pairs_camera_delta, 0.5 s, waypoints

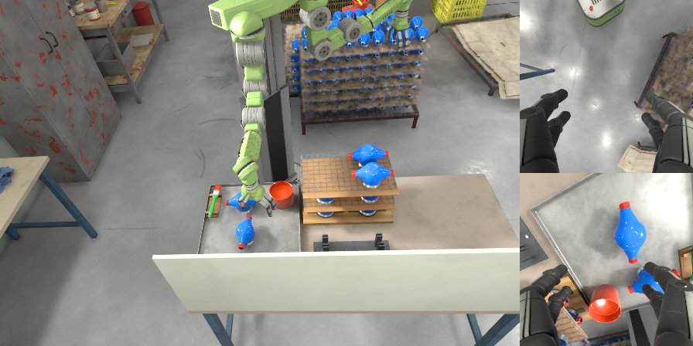R -9 144 1509, 17 65 74, -90 -20 38, 111, tips 18 -64 146, 18 63 147, -18 63 147, -18 -64 146. L 736 -696 1930, 12 68 72, -21 -69 69, 111, tips 18 64 147, 18 -64 146, -18 -64 147, -18 64 147. Base. Camera 1396, -12 -68 -73

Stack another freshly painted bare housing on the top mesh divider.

R: position x=-69 y=+70 z=+48 rotation rx=-3.5 ry=-10.5 rz=-7.5 grip=+1 thumb thumb_x=+0 thumb_y=+0 thumb_z=+0 index index_x=+0 index_y=+0 index_z=+0 middle middle_x=+0 middle_y=+0 middle_z=+0 ring ring_x=+0 ring_y=-1 ring_z=+0 | L: position x=+0 y=+0 z=+0 rotation rx=+0.1 ry=+0.0 rz=-0.1 grip=+1 thumb thumb_x=+0 thumb_y=+0 thumb_z=+0 index index_x=+0 index_y=+0 index_z=+0 middle middle_x=+0 middle_y=+0 middle_z=+0 ring ring_x=+0 ring_y=+0 ring_z=+0 | base forward=+0 left=+0 turn_left=+0.0
